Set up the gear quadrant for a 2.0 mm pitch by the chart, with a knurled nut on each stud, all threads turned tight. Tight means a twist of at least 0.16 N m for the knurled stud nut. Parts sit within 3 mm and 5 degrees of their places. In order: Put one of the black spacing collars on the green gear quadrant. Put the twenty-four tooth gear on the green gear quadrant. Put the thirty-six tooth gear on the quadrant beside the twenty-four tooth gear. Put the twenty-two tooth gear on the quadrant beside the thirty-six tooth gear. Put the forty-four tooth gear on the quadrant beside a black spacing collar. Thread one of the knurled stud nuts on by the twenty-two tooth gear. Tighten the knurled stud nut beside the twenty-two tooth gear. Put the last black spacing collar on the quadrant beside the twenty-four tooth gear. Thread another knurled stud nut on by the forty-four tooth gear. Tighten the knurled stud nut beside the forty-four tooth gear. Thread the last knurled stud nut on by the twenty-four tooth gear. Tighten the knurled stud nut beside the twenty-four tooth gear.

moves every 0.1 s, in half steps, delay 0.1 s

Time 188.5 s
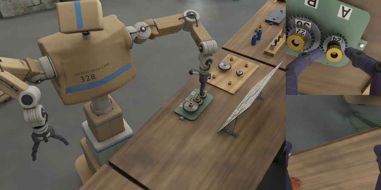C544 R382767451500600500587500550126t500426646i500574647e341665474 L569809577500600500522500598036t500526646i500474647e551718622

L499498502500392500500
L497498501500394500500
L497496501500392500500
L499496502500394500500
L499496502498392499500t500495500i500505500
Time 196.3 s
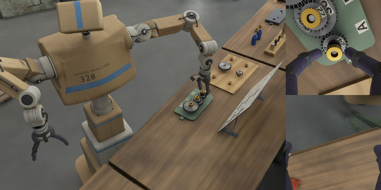C544 R382767451500600500587500550126t500426646i500574647e341665474 L569809577500600500452500588035t500526646i500474646e550719622

L499496502500392500500t500496500i500504500
L497496501498394499500
L497496503500402500500t500496500i500504500
L497496503500436500500t500496500i500504500
L497498501500476500500t500501500i500504500
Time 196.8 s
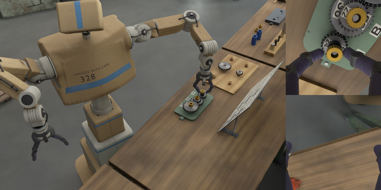C544 R382767451500600500587500550126t500426646i500574647e341665474 L569809577500600500401500516029t500523646i500477646e550719622

Li500504500
Li500504500
Li500504500
Li500504500
Lt500496499i500506498
Lt500489497i500515494
L496496501t500483494i500524488
L494496500t500482493i500527487
Lt500482493i500528486
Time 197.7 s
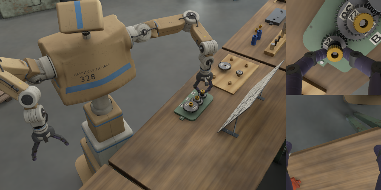C544 R382767451500600500587500550126t500426646i500574647e341665474 L569810577500600500400500497020t500521645i500484646e550719622

hold
hold
L496496501500546500500t500475488i500538477
L496496501500592500500t500473486i500541474
L494496498500610500500t500472486
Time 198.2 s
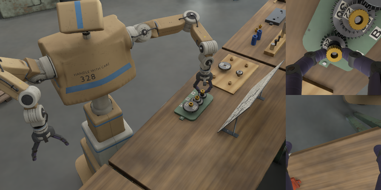C544 R382767451500600500587500550126t500426646i500574647e341665474 L569810577500600500402500520019t500519645i500484646e550719622

L496496499500610500500i500542473
L496496501500610500500
L496496501500610500500
L496496501500610500500
L496496501500608500500
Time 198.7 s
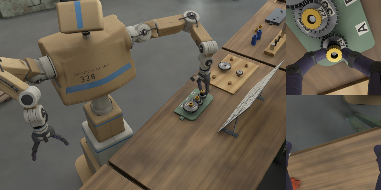C544 R382767451500600500587500550126t500426646i500574647e341665474 L569810577500600500468500595018t500519645i500484646e550719622

L496496501500612500500
L496496501500612500500
L496496501501610498500
L496496501501610498500
L496496501500610500500
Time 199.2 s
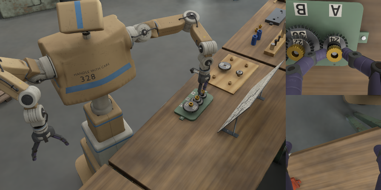C544 R382767451500600500587500550126t500426646i500574647e341665474 L568810577500600500566500575018t500519645i500485646e550719622

L496496501500610500500
L497496501500612500500
L497496501500612500500
L497494501500610500500
L497496501499610497500
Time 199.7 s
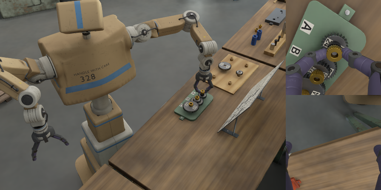C544 R382767451500600500587500550126t500426646i500574647e341665474 L568810577500600500598500481018t500519645i500485646e550719622

L497496501499610497500
L497494501500608500500
L498496499500610500500
L498496499500610500500
L498494499501610498500i500541474
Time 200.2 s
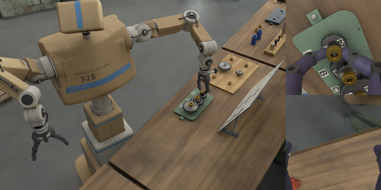C544 R382767451500600500587500550126t500426646i500574647e341665474 L569810578500600500534500406018t500519645i500484646e550718622

L498496499498606499500
L496496499498580499500
L496494499500552500500
L496496499500538500500
L496496499498534499500
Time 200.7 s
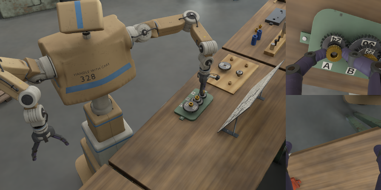C544 R382767451500600500587500550126t500426646i500574647e341665474 L569810578500600500461500408018t500519645i500484646e550719622

L496494501498534499500
L496496499500532500500
L496496499500526500500
L497496501500498500500
hold
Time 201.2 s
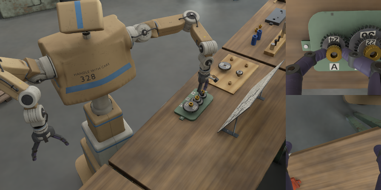C544 R382767451500600500587500550126t500426646i500574647e341665474 L569810578500600500439500421019t500519645i500484646e550719622

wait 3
Lt500476489i500537479
Lt500490496i500517493
Lt500501500i500499500
Lt500503500i500498500
Lt500504500i500496500
hold
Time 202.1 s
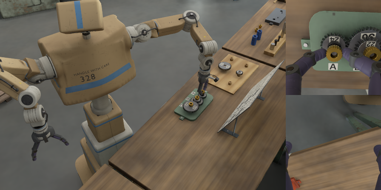C544 R382767451500600500587500550126t500426646i500574647e341665474 L569810578500600500443500418022t500521645i500482646e550719622

Lt500501500
Lt500499500i500496500
Lt500500501
L497496501t500501501i500497500
L497494501t500504501i500495500
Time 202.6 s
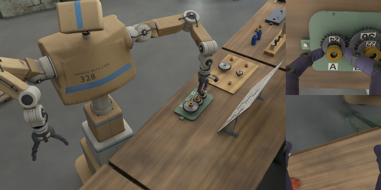C544 R382767451500600500587500550126t500426646i500574647e341665474 L569810578500600500443500418030t500524646i500477646e550719622

L497488501t500509500i500490500
L497480501
L497464501t500506500i500494500
L496448501
L494450498
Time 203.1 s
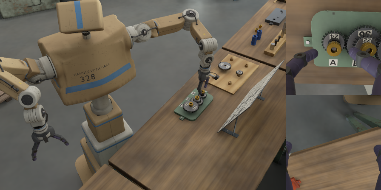C544 R382767451500600500587500550126t500426646i500574647e341665474 L569804578500600500443500418049t500533646i500467647e550717623

L491466497
L489472496
L487474495
Re504500499 L487472494e502484494
L488472492e504474493
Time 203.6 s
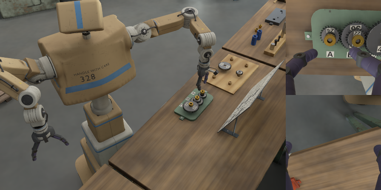C544 R382767451500600500587500550126t500426646i500574647e341665474 L567796576500600500443500418050t500533646i500467647e550714624

L485468488500500500500e503462484
L464452469e504432476
L444446453e500404462
L442450455e494400456
L448456461e492422457
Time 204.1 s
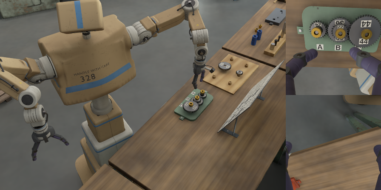C544 R382767451500600500587500550126t500426646i500574647e341665474 L560787570501600500443501418050t500534646i500467647e550699619

L464468475
L476476483
L486486491
L494494498
hold
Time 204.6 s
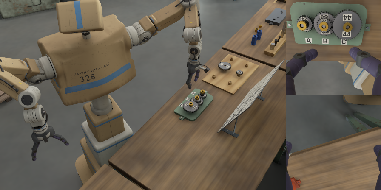C544 R382767451500600500587500550126t500426646i500574647e341665474 L551780563501600500443501418050t500534646i500467647e549687612

hold
hold
hold
hold
L499496502
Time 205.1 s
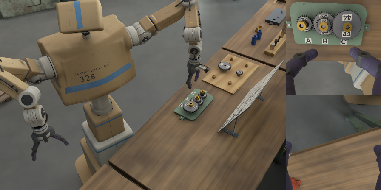C544 R382767451500600500587500550126t500426646i500574647e341665474 L551780563500600500443500418050t500534646i500467647e549687612

hold
hold
hold
